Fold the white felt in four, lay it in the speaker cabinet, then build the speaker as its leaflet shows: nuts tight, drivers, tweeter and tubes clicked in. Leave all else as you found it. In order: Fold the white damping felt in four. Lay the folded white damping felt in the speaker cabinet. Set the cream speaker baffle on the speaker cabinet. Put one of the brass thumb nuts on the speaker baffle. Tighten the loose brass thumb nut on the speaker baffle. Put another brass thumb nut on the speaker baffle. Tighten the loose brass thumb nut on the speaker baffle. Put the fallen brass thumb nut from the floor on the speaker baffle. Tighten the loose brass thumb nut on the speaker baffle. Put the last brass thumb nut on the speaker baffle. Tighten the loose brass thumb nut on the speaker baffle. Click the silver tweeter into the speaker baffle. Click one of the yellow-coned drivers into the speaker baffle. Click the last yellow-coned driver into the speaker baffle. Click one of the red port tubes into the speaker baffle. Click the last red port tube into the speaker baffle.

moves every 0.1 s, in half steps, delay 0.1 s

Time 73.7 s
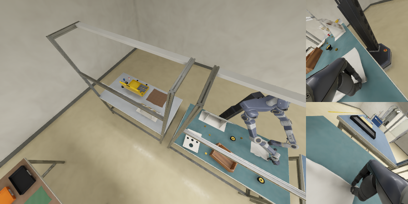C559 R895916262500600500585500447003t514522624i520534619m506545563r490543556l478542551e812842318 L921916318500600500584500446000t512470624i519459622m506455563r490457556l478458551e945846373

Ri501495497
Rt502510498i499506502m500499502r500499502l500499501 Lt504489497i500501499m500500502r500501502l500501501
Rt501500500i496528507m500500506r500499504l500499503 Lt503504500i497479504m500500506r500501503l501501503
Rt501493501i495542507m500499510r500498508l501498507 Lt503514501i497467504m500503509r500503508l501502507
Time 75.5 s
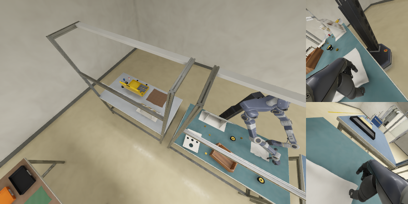C559 R896913262500600500585500447032t515514624i515579625m506543574r490540566l479539560e811842318 L921913317500600500585500447032t515486625i515421626m506457574r490459566l479461560e945846373

R496446511500504500500 L497452504500494500500
R493448535500514500500e461484481 L497464504500482500500
R488456563500524500500 L498478502500470500500
R484466587500532500500 L498484502500464500500
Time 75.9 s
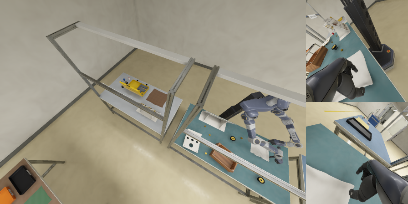C559 R895903267500600500580500440032t515514624i515579625m506543574r490540566l479539560e804839314 L921905318500600500589500455032t515486625i515421626m506457574r490459566l479461560e949843376

R482474598502536500500 L497486504500464500500
R483480603502536500500 L499486504500466500500
R485482603500536500500e500520512 L497486504500466500500
R483488605500538500500e512520514 L497486506500464500500
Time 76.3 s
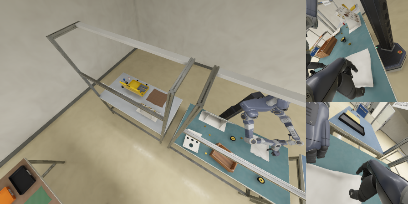C559 R891897288500600500562499422032t515514624i515579625m506543574r490540566l479539560e796842314 L921902318500600500598500480032t515486625i515421626m506457574r490459566l479461560e950846383

R482492607502538500500e523524518 L497486506500464500500
R482494607502536502500e533526522 L496490509500466500500
R482498607502536502500e542526526 L496494511500466500500
R484502607502536502500e547528531 L496502511500464500500
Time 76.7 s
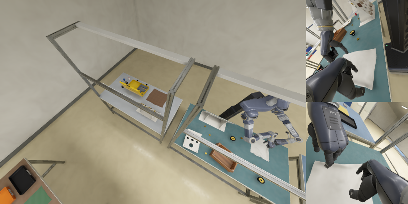C559 R888895310501600499538499408032t515514624i515579625m506543574r490540566l479539560e799847318 L921899319500600500600500507032t515486625i515421626m506457574r490459566l479461560e950849392

R484506607502536502500e552528538 L497510508498464500500e490518541
R482512607502536502500e555528545 L497512506498466500500
R483520603500534502500e552528548 L497516506500470500500
R484532585500522502500e537528543 L497524504500482500500
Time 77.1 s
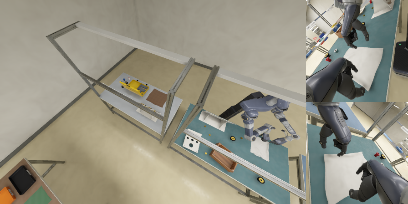C559 R885897333501600500512500401032t515514624i515579625m506543574r490540566l479539560e809854326 L920902321500600500594500533032t515486625i515421626m506457574r490459566l479461560e948853401

R488542563502510502500e516524533 L498528502
R491542537e504518523 L498518502
R495534515e498510512 L498506502500500500500
R497520506
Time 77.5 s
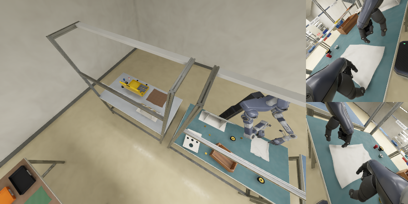C559 R883905344500600500504500400032t515514624i515579625m506543574r490540566l479539560e814859334 L920906321500600500592500538032t515486625i515421626m506457574r490459566l479461560e945856404

hold
hold
hold
R509512506506502499500t500497500i500503500 L507508497500500502500
R519524510510504500500 L516518493497500506500
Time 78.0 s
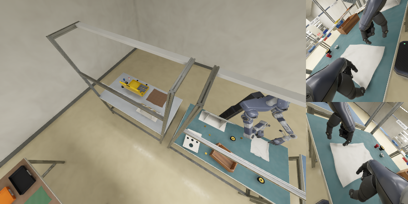C559 R883907344500600500505500400032t515514624i515579625m506543574r490540566l479539560e813859334 L920907321500600500592500538032t515486625i515421626m506457574r490459566l479461560e945856404

R522528512512504500500 L518522491497500508500
R523526510512504500500 L518522493497500508500
R513524506508504499500 L511522496497500506500
R504520503 L502520498
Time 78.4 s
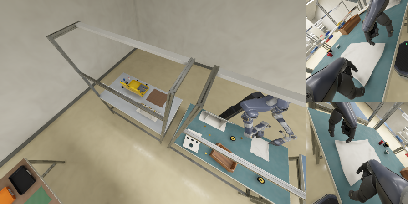C559 R888913347499600509502509400036t515512624i515582625m506543574r490540566l479539560e817860337 L924911319495600498592506538032t515486625i515421626m506457574r490459566l479461560e944857402

R498518502 L498516500
R498514500 L498514502
R499508494 L498510502
R499502486
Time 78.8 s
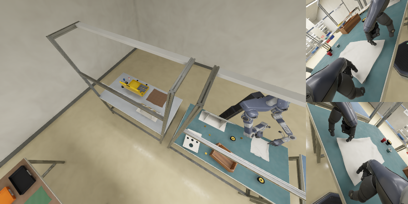C559 R889917347500599510501510401036t515511624i515582625m506543574r490540566l479539560e817861338 L925915318493600497592507538032t515486625i515421626m506457574r490459566l479461560e943858401

R497498483 L498502502
R497500483
R499500484i500502500 L498502502
R498500487498500500500e500494490
